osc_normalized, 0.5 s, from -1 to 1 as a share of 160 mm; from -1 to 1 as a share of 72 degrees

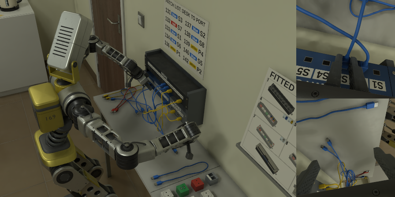R 412 -389 187, 2 53 -85, -100 3 0, 100. L 537 126 175, 55 -1 -83, 3 100 0, 14. Base. Camera -209 -1341 1245, 37 73 -57, 89 -45 0

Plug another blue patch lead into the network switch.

[0.000, 0.000, 0.000, 0.000, 0.000, 0.000, -0.83, 0.050, 0.000, 0.002, -0.002, 0.004, 0.001, 1.00, -0.002, 0.000, 0.000]
